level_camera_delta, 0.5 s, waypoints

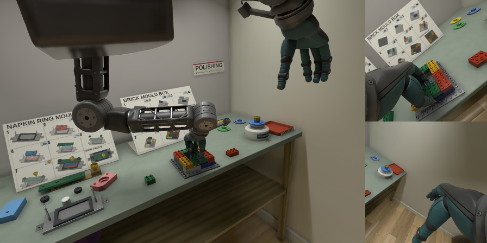R 261 76 452, 0 100 0, 87 0 50, 96, tips 15 -12 123, 21 106 124, 4 106 125, -13 107 122. L 25 375 670, 0 100 -1, 41 -1 -91, 27, tips 15 -25 124, 24 -66 125, 7 -66 125, -10 -42 56. Base. Camera 430, -3 32 95, 100 9 0

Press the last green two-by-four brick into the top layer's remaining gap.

R500500500 L499509499500500500484t503471490i498514495m499514494r500499500 B500500500
